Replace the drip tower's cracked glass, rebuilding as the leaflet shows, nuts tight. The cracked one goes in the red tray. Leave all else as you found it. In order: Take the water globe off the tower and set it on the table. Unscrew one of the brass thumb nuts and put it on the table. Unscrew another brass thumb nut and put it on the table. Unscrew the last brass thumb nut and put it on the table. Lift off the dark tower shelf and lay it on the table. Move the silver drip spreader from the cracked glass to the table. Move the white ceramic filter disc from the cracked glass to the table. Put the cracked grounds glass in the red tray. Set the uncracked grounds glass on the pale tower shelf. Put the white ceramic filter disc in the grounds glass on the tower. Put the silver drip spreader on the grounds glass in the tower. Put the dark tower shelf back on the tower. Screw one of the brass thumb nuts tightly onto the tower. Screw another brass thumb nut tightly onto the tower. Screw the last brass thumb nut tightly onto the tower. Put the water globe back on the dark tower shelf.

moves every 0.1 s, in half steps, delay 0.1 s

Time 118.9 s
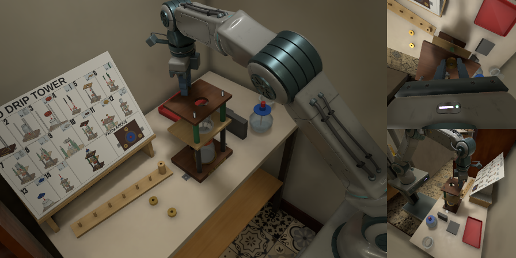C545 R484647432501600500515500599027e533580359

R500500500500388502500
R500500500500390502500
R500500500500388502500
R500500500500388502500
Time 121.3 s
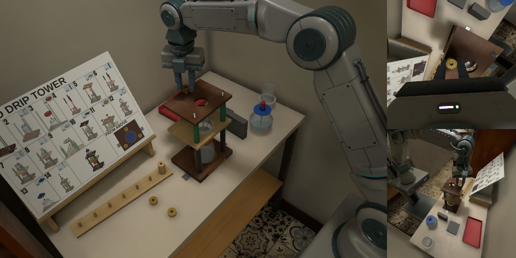C545 R484646433500600500599500484027e552577377

R500498500500462500500
R502500498500490500500
hold
R500500500
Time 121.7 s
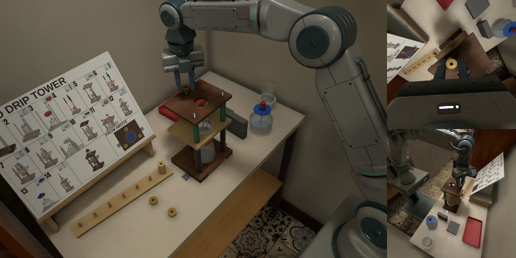C545 R484646432500600500598500521027e554578378

R500492500
R500482500
R497470494500506500500
R490462485500512500500
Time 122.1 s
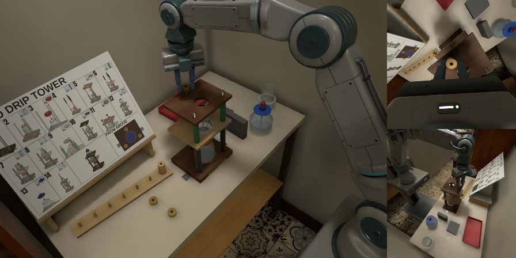C545 R484644432500600500598500521027e554578378

R472470461500532500500
R451486434500556500500
R437512414500576500500
R434534410500586498500
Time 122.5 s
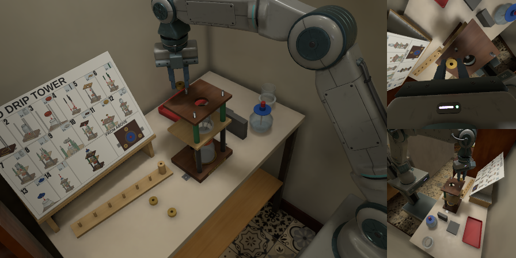C545 R479639425500600500600500499027e551576373

R439554417500590500500
R442568423500590500500
R448580430500588500500
R451588432500588500500
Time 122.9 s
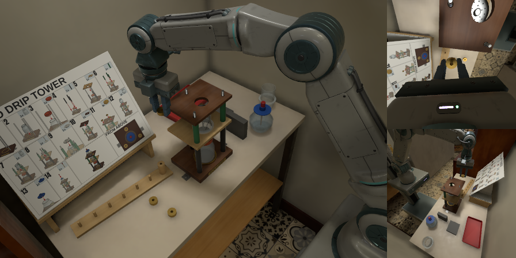C545 R466649408500600500581500441027e543576366

R453592434500586500500
R453590436500586500500
R453590438500584500500
R453590436500584500500
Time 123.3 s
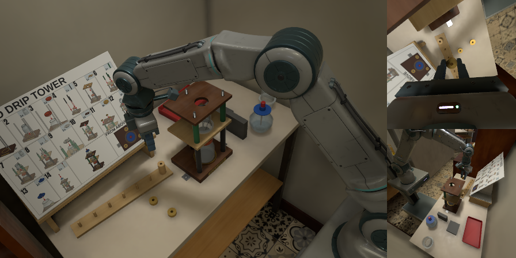C545 R457667394500600500533500406027e533580360

R455590437500584500500
R455592437500586500500
R455592439500584500500
R455592439500582500500
